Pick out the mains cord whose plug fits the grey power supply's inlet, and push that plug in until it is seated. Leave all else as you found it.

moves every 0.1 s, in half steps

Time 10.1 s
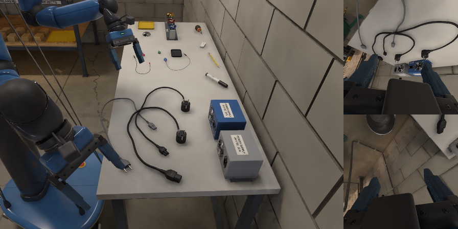C539 R467617328551585488556478580094e387590392 L463621466538578451576505565094e364590508

R500500500500500500460 L500500500500500500460
R503496501497494499460 L502498495502504499460
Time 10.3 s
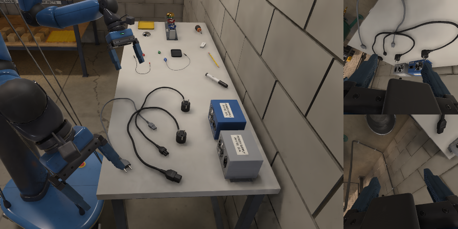C539 R467617328551585488555478580094e387590392 L463621466538579451576505565094e364590508

R508492503496486500460 L503494485506510495460
R514488504491476500460 L507492474511518492500
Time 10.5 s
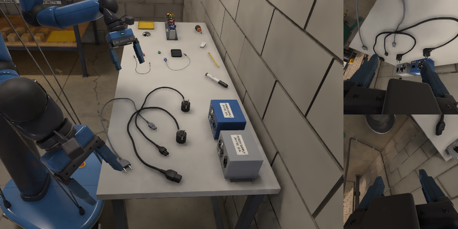C539 R468615328552585490549480585068e388590392 L464621464537579451579500561084e365590508

R520484508486466499467 L508488464515524490460
R525480509483456498500 L511484456518530486460
